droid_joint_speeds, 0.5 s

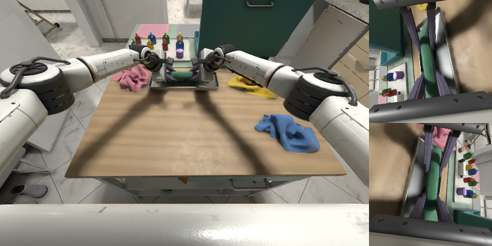R joints 76 9 -87 39 -94 38 -70, 758 -38 860, 55 39 -74, 80 0 60, 32. L joints 81 11 -99 41 -82 35 -71, 756 54 859, 54 -38 -75, -81 0 -59, 33. Torso joints 352. Base. Head 0 55. Camera 142 0 1310, 57 0 -82, 0 -100 0

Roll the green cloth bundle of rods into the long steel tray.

[0.02, -0.04, 0.03, -0.09, 0.10, 0.20, -0.06, 0.82, -0.01, -0.02, 0.05, -0.06, 0.10, 0.19, -0.06, 0.81, 0.000, 0.000, 0.000, 0.000, 0.00, 0.00]
